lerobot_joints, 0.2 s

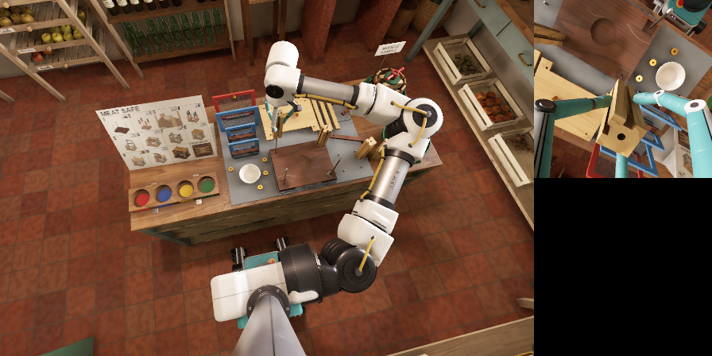R joints 110 43 -95 109 105 -92 -25, 557 -162 288, 1 1 -100, -2 100 1, 33, tips 0 -21 198, 21 11 199, -21 10 199. Torso joints 371. Base. Camera 55 -19 1070, 35 -7 -93, -21 -98 0
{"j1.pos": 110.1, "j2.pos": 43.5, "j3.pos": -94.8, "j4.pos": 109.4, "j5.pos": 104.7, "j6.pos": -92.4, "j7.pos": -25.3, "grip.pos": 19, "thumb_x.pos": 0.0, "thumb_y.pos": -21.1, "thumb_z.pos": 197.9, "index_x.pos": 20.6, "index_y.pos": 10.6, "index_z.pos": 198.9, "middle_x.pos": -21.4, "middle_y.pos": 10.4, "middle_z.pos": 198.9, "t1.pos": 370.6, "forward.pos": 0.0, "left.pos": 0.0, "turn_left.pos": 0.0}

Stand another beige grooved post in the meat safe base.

{"j1.pos": 107.2, "j2.pos": 44.2, "j3.pos": -96.1, "j4.pos": 111.0, "j5.pos": 101.6, "j6.pos": -89.8, "j7.pos": -24.8, "grip.pos": 8, "thumb_x.pos": 0.0, "thumb_y.pos": -13.4, "thumb_z.pos": 195.8, "index_x.pos": 6.3, "index_y.pos": 3.7, "index_z.pos": 194.1, "middle_x.pos": -6.3, "middle_y.pos": 3.5, "middle_z.pos": 193.8, "t1.pos": 370.6, "forward.pos": 0.1, "left.pos": -0.1, "turn_left.pos": 0.0}
